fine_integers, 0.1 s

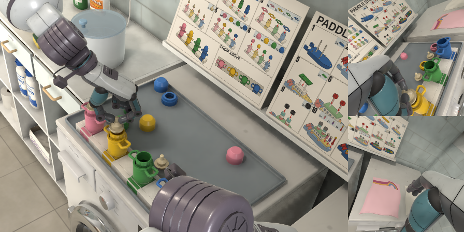R 770 -378 304, 1 0 -100, 100 0 1, 119, tips 21 -14 152, 30 130 154, 6 130 154. L 658 191 137, 1 0 -100, -98 18 -1, 0, tips 24 -42 133, 28 -69 135, 9 -56 78. Camera 531 -653 912, 23 71 -66, 96 -26 6
76966,-37779,30362,22183,22204,69,11900,2129,-1356,15192,2994,12963,15359,574,13031,15450,65850,19124,13740,-20091,24035,-138,0,2364,-4181,13306,2764,-6856,13534,887,-5574,7822

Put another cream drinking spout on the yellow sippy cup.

76967,-37780,30353,22184,22204,71,11900,2125,-1353,15192,2996,12954,15362,572,13023,15453,66101,19307,13340,-20093,24033,-137,0,2431,-4605,13164,2825,-6513,13344,885,-5525,7886
